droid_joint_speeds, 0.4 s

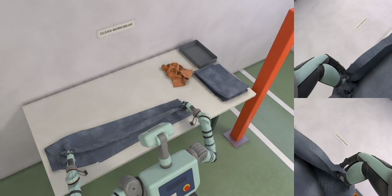R joints 19 36 50 134 82 -71 14, 517 -414 70, 75 10 -65, 65 9 76, 0, tips 14 37 102, 22 46 105, 3 47 104. L joints 158 141 -143 120 4 -3 76, 567 428 49, 75 -15 -64, -63 13 -77, 0, tips 13 -37 102, 15 -51 106, 3 -49 104. Torso joints 63. Base. Camera -381 490 1554, 55 -36 -75, -52 -85 3

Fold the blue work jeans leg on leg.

[0.25, 0.35, -0.10, -0.11, -0.11, -0.21, 0.44, 1.00, 0.000, 0.000, 0.000, 0.000, 0.000, 0.000, 0.000, 0.000, 0.000, 0.00, 0.00, 0.00, 0.00, 0.00, 0.00, 0.00, 1.00, 0.000, 0.000, 0.000, 0.000, 0.000, 0.000, 0.000, 0.000, 0.000, 0.000, 0.000, 0.000, 0.000]
